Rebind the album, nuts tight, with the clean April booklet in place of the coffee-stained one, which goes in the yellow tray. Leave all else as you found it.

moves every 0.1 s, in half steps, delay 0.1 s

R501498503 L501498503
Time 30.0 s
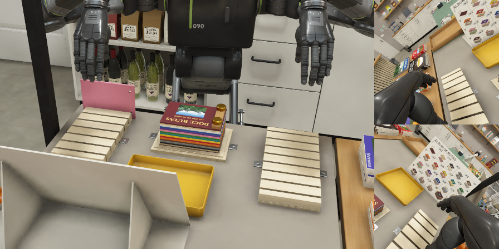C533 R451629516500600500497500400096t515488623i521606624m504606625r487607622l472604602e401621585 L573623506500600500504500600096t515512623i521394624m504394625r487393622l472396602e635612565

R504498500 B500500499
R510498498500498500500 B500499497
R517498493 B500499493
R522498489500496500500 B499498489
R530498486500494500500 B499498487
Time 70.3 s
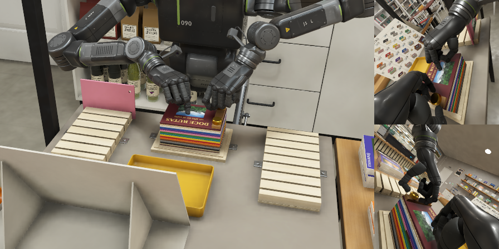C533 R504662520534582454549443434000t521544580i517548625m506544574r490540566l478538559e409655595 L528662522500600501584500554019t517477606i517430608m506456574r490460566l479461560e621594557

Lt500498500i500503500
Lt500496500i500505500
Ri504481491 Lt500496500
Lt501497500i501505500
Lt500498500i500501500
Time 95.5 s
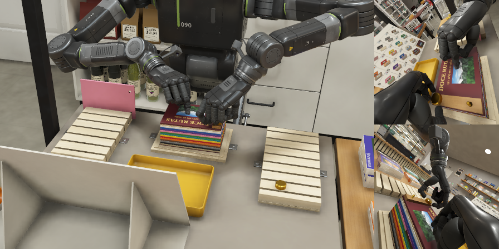C533 R504662519534582454549443434000t521544580i517548625m506544574r490540566l478538559e409656594 L525663504500600500592500539019t517477606i517429608m507456574r490460566l478461559e615604549

L498502499i501505500
Li501505500
Lt500498500i500505500
Lt500498499i501504498
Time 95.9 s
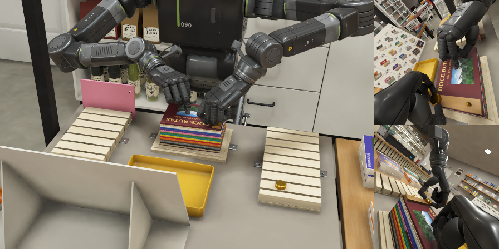C533 R505662519534582454549443434000t521544580i517548625m506544574r490540566l478538559e409656594 L524663505500600500592500539012t517472606i517435609m507457574r490460566l478461559e615604549

Lt501488495i503513492m500500498r500500497l501500498
Lt502479490i504521486m500500497
Lt502477488i504523484m500500497r500500497l501500497
Lt502475487i504526483m500500497r500500497
Lm500500497r500500497l500500498
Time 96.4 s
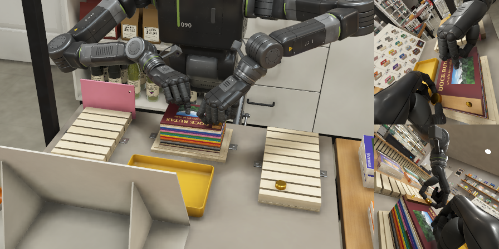C533 R505662519534582454549443434000t521544580i517548625m506544574r490540566l478538559e409656594 L524663505500600500592500539010t518471606i519435608m507456571r490460563l479461557e615604549

Lt502478489i504523486m500500497r500500497l500500498
Lt502480489i504522486m500500497r500500497l500500498
Lt503477488i505524484m500500497l500499498
Lt504475486i506526482m500500497r500499497l500499498
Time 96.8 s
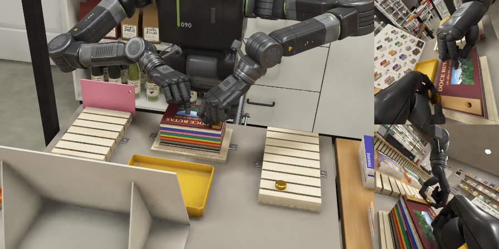C533 R505662519534582454549443434000t521544580i517548625m506544574r490540566l478538559e409656594 L524663505500600500592500539010t517471606i517435609m507456567r490460559l479460554e615604549

Lm500500497l500499498
L499502497500484500500m500499498l500499498
L498502499500456500500r500499499
L498502499500432500500
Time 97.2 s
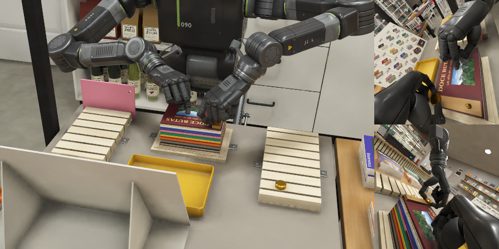C533 R505662519534582454549443434000t521544580i517548625m506544574r490540566l478538559e409656594 L524663505500600500589500545011t516471606i518435609m507456563r490459557l478459551e615604549

Re506512505 L498502499500422500500e490488497
L498502499500418500500m500499499r499498499
L501502498500416500500
L501502498500414500500
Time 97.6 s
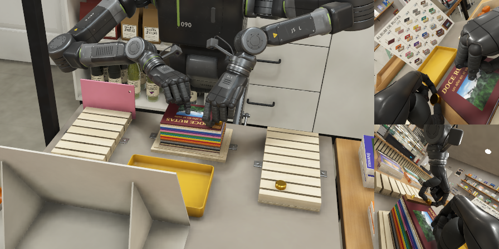C533 R505662519534582454549443434000t521544580i517548625m506544574r490540566l478538559e409656594 L524663505500600500555500584011t515471607i518435609m507455563r490457556l478459551e613601549

L500502500500414500500
L498502499500414500500e433482472
L498502499501414498500
L498502499501414498500
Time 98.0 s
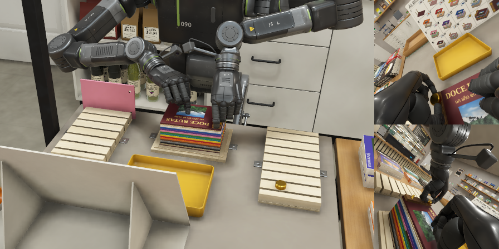C533 R505662519534582454549443434000t521544580i517548625m506544574r490540566l478538559e409656594 L524663505499600500500500600011t516471607i518435609m507454562r490457556l478459551e603598544

L500502500501416498500e417488478
L500502500501416498500e419484483
L500502500503416499500
L498502499503426499500
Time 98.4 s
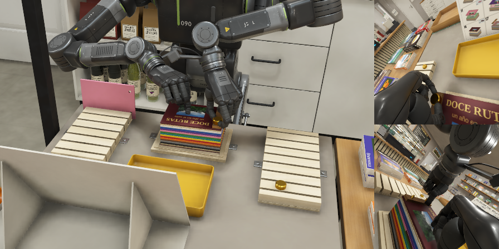C533 R505662519534582454549443434000t521544580i517548625m506544574r490540566l478538559e409656594 L524663505499600499446500584011t517471607i518435609m507454562r490457556l478459551e588595540

L497502501501456498500
hold
hold
hold
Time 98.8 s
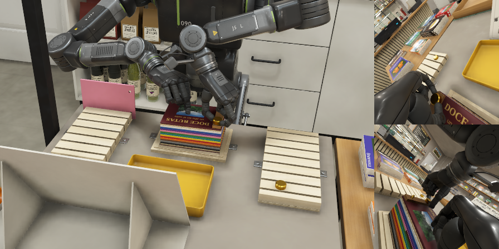C533 R505662519534582454549443434000t521544580i517548625m506544574r490540566l478538559e409656594 L524663505500600499425501567011t518471606i518435609m507454562r490457556l478459551e580597538

L499500502t502484493i503517491
L501500503t500497499i500504499
Lt500501500i500499500e501490503
L500500500502508501500t499502500i499498500
Ri504478489 L500498500502542501500t499503500i499498500
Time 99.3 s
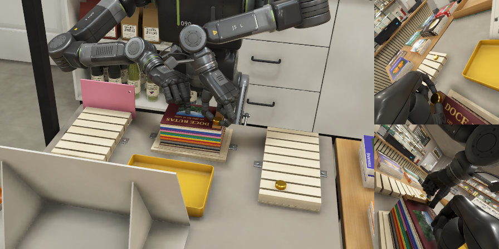C533 R505662519534582454549443434000t521544580i517548625m506544574r490540566l478538559e409656594 L524663505500600499425501567012t518471607i518435609m507454562r490457556l478459551e580596538

L501498498502580501500t499503500i499498500
L502500496500602500500t499504500i499495499m500501503r500502502l500501502e590496522
Ri504478489 L502500496500606500500m500501506r500501504l500501503
L502500496500606500500i500498499r501503504l501503504
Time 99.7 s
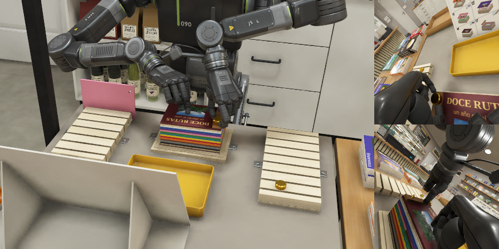C533 R504662519534582454549443434000t521544580i517548625m506544574r490540566l478538559e409656594 L525662505500600500462500592017t517475607i517431609m507455563r490457556l478459551e591595541

L500500496500606500500m500500506r500501505l501501505e589518532
L500500496500608500500i500501500m500500505r500500504
L500500496499606502500m500501505r500500504l500499503e565508531
L500500496501594503500r500500502l500500502
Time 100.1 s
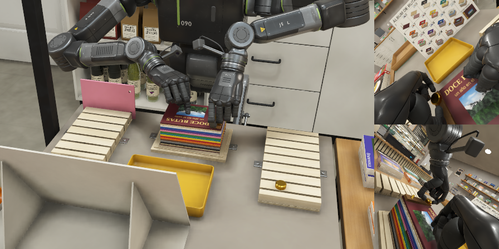C533 R505662519534582454549443434000t521544580i517548625m506544574r490540566l478538559e409656594 L525662505501600500542499591019t517477607i517429608m507456572r490459563l478461557e608598547

L498498495501584503500r500500502
Ri504479489 L494500499498570504500r500500502
L486502513497542505500l501500501
L485504528496516507500e511504505
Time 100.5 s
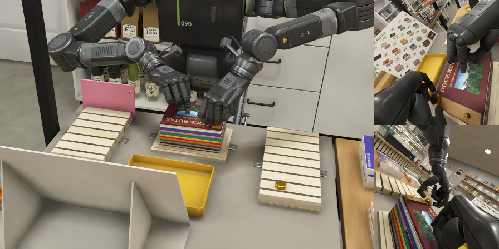C533 R505662519534582454549443434000t521544580i517548624m506544574r490540566l478538559e409656594 L524662506500600499583501556019t517477607i517429608m507457574r490460566l478461559e615601550

Re504510505 L501502532e518496514
L519502519
L524500488
L524504463
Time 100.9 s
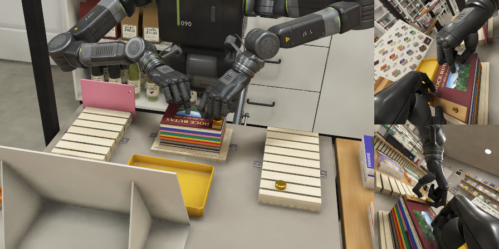C533 R505662519534582454549443434000t521544580i517548625m506544574r490540566l478538559e409656594 L525662510497600498584504554019t517477607i517429608m507457574r490460566l479461560e618601552

L527502451
L530500441
L505502428i497499500
Ri505476488 L472508450
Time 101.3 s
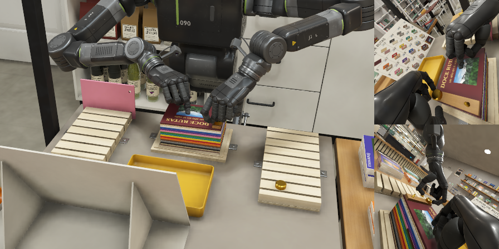C533 R504662520534582454549443434000t521544580i517552626m506544574r490540566l478538559e410656595 L527662505497600497585504552021t517477607i518425609m507457574r490460566l479461560e619603552

R496548498i505476488 L454502494e464484479
Ri505477488 L465498529i500501500e485482494
R496548500i505478488 L466498543
Ri505479489 L470498545t505499499
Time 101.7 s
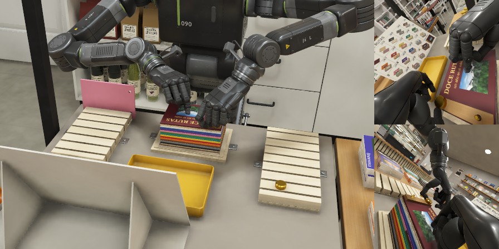C533 R505662519534582454549443434000t521544580i517547624m506544574r490540566l478538559e409656594 L523663502497600498584503554020t511478607i517430608m507457574r490460566l479461560e613601549

L499498551t510498499
R496548503509502505500 L526498545t512496498
R497546501i504481490 L530496511t513495497
L525498473t510495497
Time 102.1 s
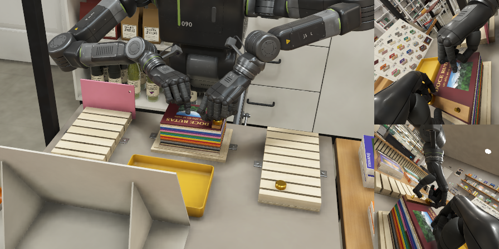C533 R505662519533582454549443434000t521544580i517548625m506544574r490540566l478538559e409656594 L525663510496600498585504553020t515478607i517430608m507457574r490460566l479461560e617601551

L530500455t503498499
L531502444t498501501e502502501
R496544495i505476488 L503504437t496502501i499501500
R496546495i505476488 L465506459i500504499
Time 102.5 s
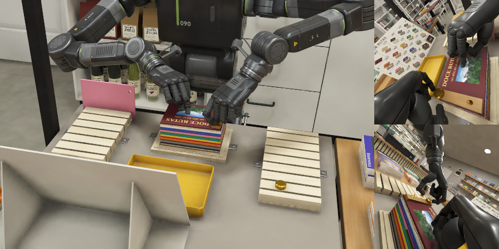C533 R504662520534582454549443434000t521544580i517550625m506544574r490540566l478538559e410656594 L528662504497600498585504553018t520475606i517426608m507457574r490460566l479461560e619602552

L454500497i500501500
L465500529
L466500543
L468498544
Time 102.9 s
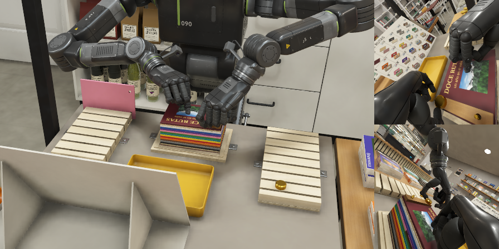C533 R505662519533582454549443434000t521544580i517547624m506544574r490540566l478538559e409656594 L523663502497600498584503554020t512478607i517430608m507457574r490460566l479461560e614601549

L498498548t509498499
R497548501 L524498546t512496498e540492527
R497546501 L530498511t514495497e531498523
Ri504480490 L526498475t511496497
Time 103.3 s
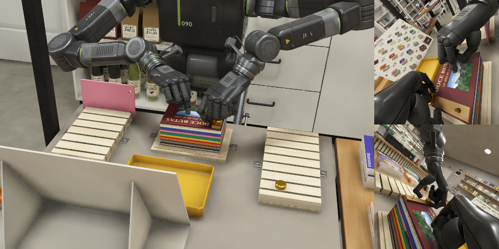C533 R505662519534582454549443434000t521544580i517547624m506544574r490540566l478538559e409656594 L524663509497600498585504553020t512479607i517430608m507457574r490460566l479461560e617600551

L529500456t503499500
L530500446t498501501
R496544495 L501502442t496502501
Ri505478489 L464504461i500504499
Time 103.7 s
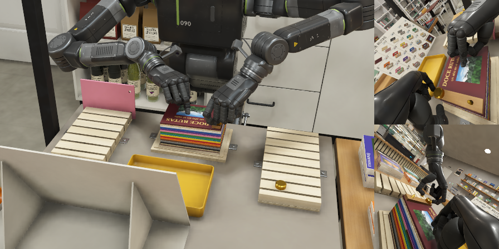C533 R504662519533582454549443434000t521544580i517548625m506544574r490540566l478538559e410656594 L529662502497600498584504553018t519476606i517428608m507457574r490460566l479461560e618602552

R496548500 L454500497t498501500
R496548500 L467500530i500500499
L466500543t502499500e487478498
L469500547t507499500i500499500e491478500
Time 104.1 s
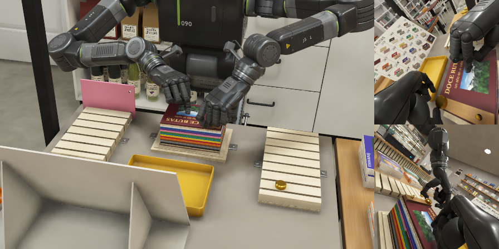C533 R505662519533582454549443434000t521544580i517547624m506544574r490540566l478538559e409656594 L523662502497600498584504554019t509478606i517430607m507457574r490460566l479461560e614601549

R497546501 L497502550t510497499e520492515
L535502533t505497499
L546500499t501499500
L534500468t499500500
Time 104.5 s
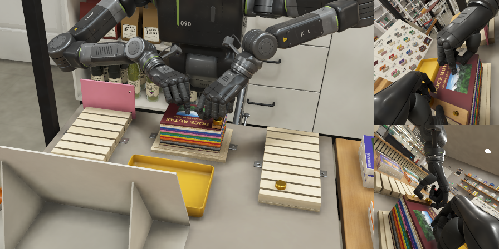C533 R504662520534582454549443434000t521544580i517548625m506544574r490540566l478538559e410656594 L524662510497600498584504554018t519476606i517429607m507457574r490460566l479461560e617599551

L530500455t498501500
L530502446
R497546496 L494506450i499506499
L458504463i500505499e455494470
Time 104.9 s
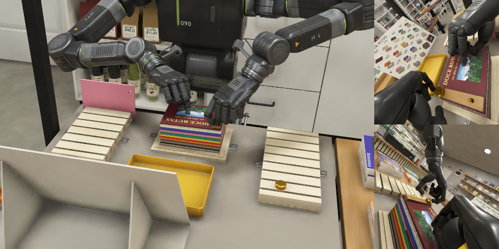C533 R504662520534582454549443434000t521544580i517549625m506544574r490540566l478538559e410656594 L529662503497600498584504553020t517477606i517427608m507457574r490460566l479461560e619601553

L452500498i500501500e465486480
L467500528e487484495
L467500542
L465500543t506499500
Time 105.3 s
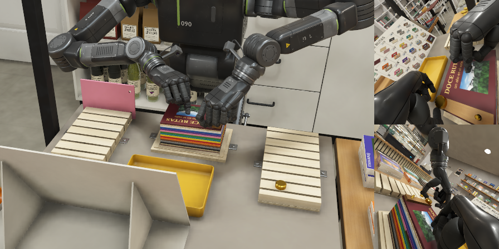C533 R505662519533582454549443434000t521544580i517547624m506544574r490540566l478538559e409656594 L523662502497600498584503554020t511478607i517430608m507457574r490460566l479461560e613600549

L483498534t507497499
R496548498 L507500522
L520502510t500499500
hold
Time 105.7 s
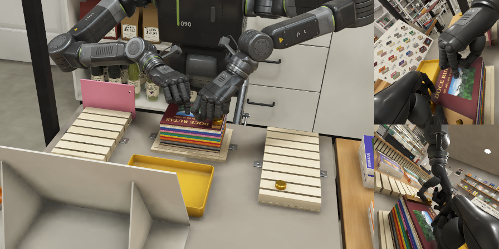C533 R504662519534582454549443434000t521544580i517548625m506544574r490540566l478538559e409656594 L521662509497600498584504554018t518476606i517430608m507457574r490460566l479461560e614599550

hold
hold
L512500506
L525500513
L528500494
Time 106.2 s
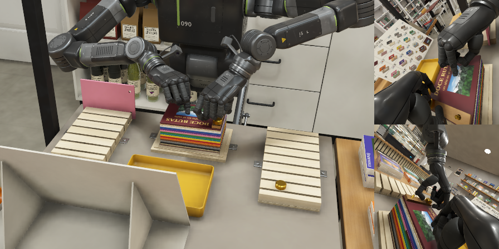C533 R504662519533582454549443434000t521544580i517548625m506544574r490540566l478538559e409656594 L522662509497600498584504554018t517476607i517430608m507457574r490460566l479461560e616599551

L522502466
L526502453e505502503
L533504445e505504503
L506506449
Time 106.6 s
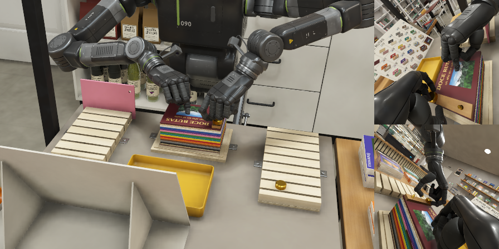C533 R504662520534582454549443434000t521544580i517549625m506544574r490540566l478538559e410656594 L526662506496600498585504553020t517476607i517425609m507457574r490460566l479461560e618600552

Ri505478489 L465506459i500504499
L450498488
L464500522
Ri504479489 L468498540i500499500
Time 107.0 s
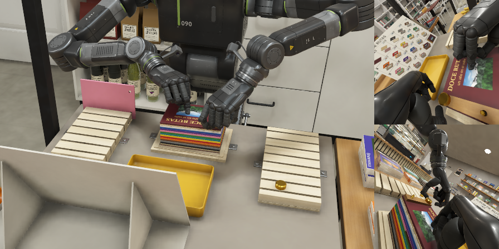C533 R504662519533582454549443434000t521544580i517547624m506544574r490540566l478538559e409656594 L524663499497600499584503554019t516477607i517430607m507457574r490460566l479461560e613600549

L466500545t505498499
Ri504481490 L491498547t507497498e513488509
L522500549t511496497e539494529
L530498520t513495497e535500525
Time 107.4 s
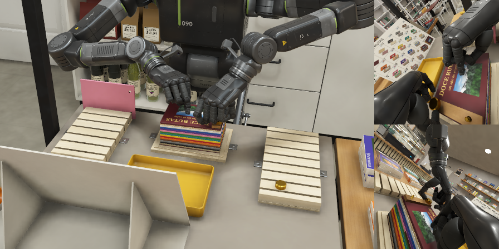C533 R505662519533583454549443434000t521544580i518545624m506544574r490540566l478538559e409656594 L522663506497600498584504554021t506479608i517429608m507457574r490460566l479461560e614599550

Ri504482491 L525498481t512495497
R496546498 L529500456t502499500
L533502449t498501501i499501500
L505504451i499505499
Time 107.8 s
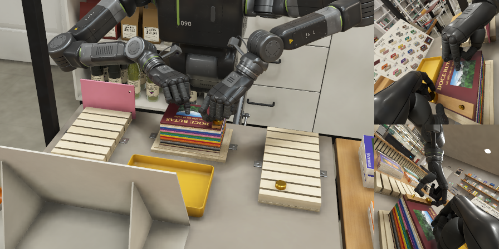C533 R504662520533582454549443434000t521544580i517549625m506544574r490540566l478538559e409656595 L526662508496600498585504553018t521475605i517427608m507457574r490460566l479461560e618600552

Ri504479489 L465504459i500505499
R496546498 L452500489t499501501i500501500
Ri504481490 L463502524e481480493
Ri504480490 L468500540e489478499
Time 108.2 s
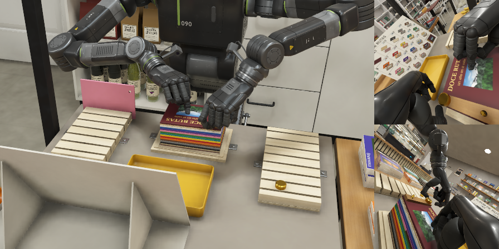C533 R504662519533582454549443434000t521544580i517547624m506544574r490540566l478538559e409656594 L524663499497600499584503554018t516477606i517431607m507457574r490460566l479461560e613600549

Ri504480489 L465500547
L491498547t508498499
Ri504482490 L523500548t512497498
R497548501i503483491 L533498519t513496497
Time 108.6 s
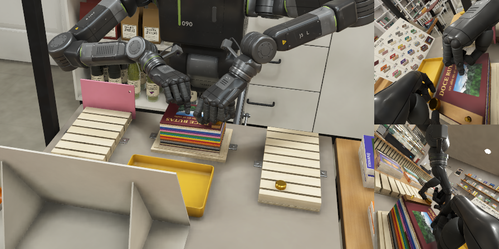C533 R505662519533582454549443434000t521544580i518546624m506544574r490540566l478538559e409656594 L522663505497600498584504554021t506479608i517430608m507457574r490460566l479461560e613598550

R498546499 L528498481t511495497
Ri504481491 L526500457t505497498
R497544496i504479490 L534502448t499500500
R497544496 L505504451t496502501
